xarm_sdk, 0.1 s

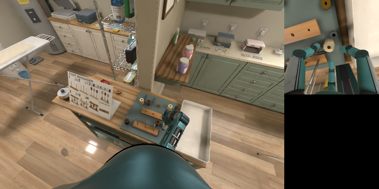R 457 -128 94, 1 0 -100, -87 -48 -1, 58, tips 0 -46 157, 29 17 152, -28 16 152. Base. Camera 107 8 886, 60 7 -79, 12 -99 0
arm.set_servo_cartesian([457.0, -127.7, 94.2, -179.6, 0.0, -61.0])
arm.set_gripper_position(333)
arm.move_thumb(0.0, -45.8, 156.9)
arm.move_index(28.7, 16.6, 152.2)
arm.move_middle(-28.4, 16.4, 152.3)
base.move(0.0, 0.0, 0.0)

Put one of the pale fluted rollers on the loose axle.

arm.set_servo_cartesian([470.8, -125.1, 95.1, -179.8, -0.3, -60.1])
arm.set_gripper_position(291)
arm.move_thumb(0.0, -33.8, 152.9)
arm.move_index(28.8, 16.5, 152.1)
arm.move_middle(-29.3, 16.8, 152.3)
base.move(-0.1, 0.0, 0.0)
